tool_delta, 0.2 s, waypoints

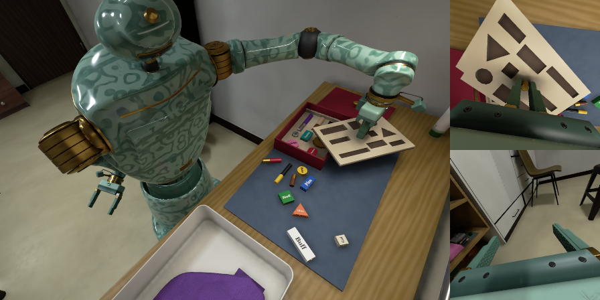R -639 870 471, -33 28 -90, -93 4 36, 110. L 386 519 503, 0 100 0, -73 0 -69, 16. Base. Camera 1367, -7 74 66, 100 9 0

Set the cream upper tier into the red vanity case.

R500500500 L491501499500500520484 B500500500
